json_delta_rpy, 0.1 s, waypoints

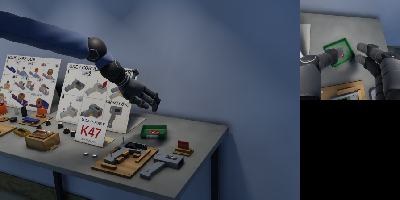R 688 -799 976, 32 -58 -75, -73 -65 20, 27, tips 0 -26 176, 15 24 178, -15 24 178. Camera -708 -585 1520, 93 -14 -34, -17 -98 -5

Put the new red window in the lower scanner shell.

{"arm": {"position": {"x": -10.9, "y": -6.2, "z": 8.2}, "rotation": {"roll": 2.7, "pitch": -2.6, "yaw": -4.1}, "thumb": {"thumb_x": 0.0, "thumb_y": -0.1, "thumb_z": 0.0}, "index": {"index_x": 0.0, "index_y": 0.1, "index_z": -0.1}, "middle": {"middle_x": 0.0, "middle_y": -0.2, "middle_z": 0.0}}}
